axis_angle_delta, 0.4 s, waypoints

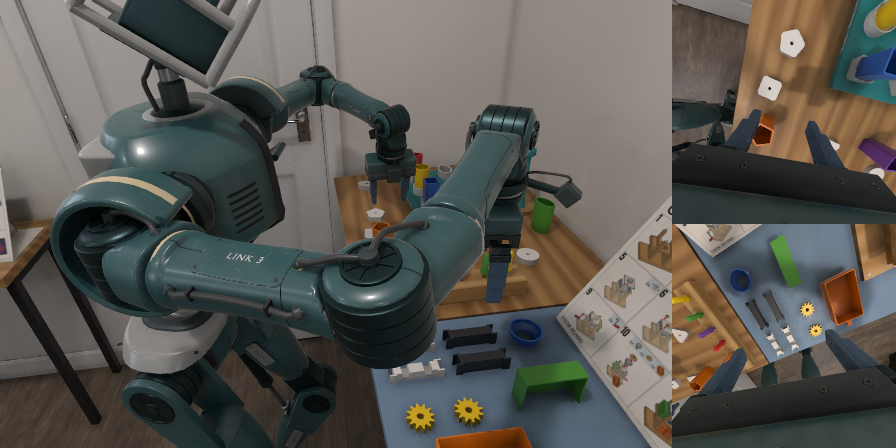R 483 -68 251, 0 0 -100, 0 -100 0, 110. L 326 346 141, -5 19 -98, 97 25 0, 63. Base. Camera 359 -596 660, -15 83 -53, 99 13 -7

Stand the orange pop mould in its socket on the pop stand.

right position: 0.0 0.0 0.0
left position: -1.8 -4.7 -2.3; rotation: 0.92 0.37 0.07 2.0
